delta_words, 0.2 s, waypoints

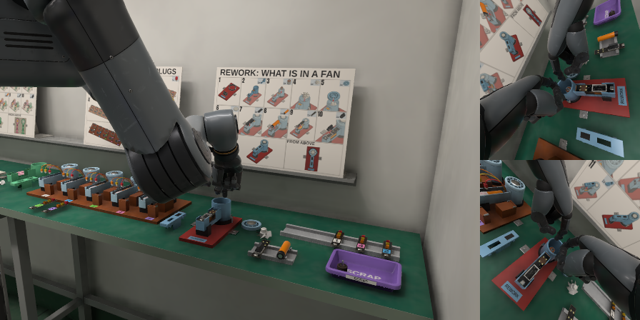R -37 315 867, -3 99 -13, 23 14 96, 0, tips 35 77 94, 30 110 121, 6 40 65, -13 38 60. L -121 314 946, -13 99 -3, -95 -14 -28, 0, tips 35 -77 94, 29 -110 120, 6 -40 65, -13 -38 59. Base. Camera 418, 1 23 97, 100 -2 0

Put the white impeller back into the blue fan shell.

R right 15 up 5 near 11t500499500i500501499m500499501r500500500 L right 15 up 5 near 10t500500500i500499500m500500500r500500500 B500500500
